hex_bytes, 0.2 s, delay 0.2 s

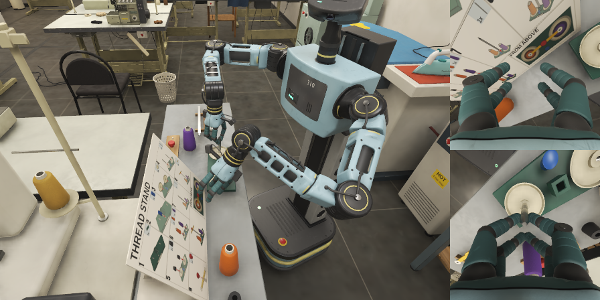R -35 658 831, 1 100 0, -51 0 -86, 7, tips 18 -12 131, 19 11 131, -19 5 130, -19 -6 130. L -40 624 522, -46 88 -11, 51 37 78, 46, tips 19 31 131, 19 -31 131, -19 -31 131, -19 31 131. Base. Camera 754, 0 66 76, 100 -1 0

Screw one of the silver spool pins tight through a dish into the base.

81079B80D7FA7F8D78FFF800800800800800800800800800800800800800800800800800800971800800800800800800800800800800800800800800800
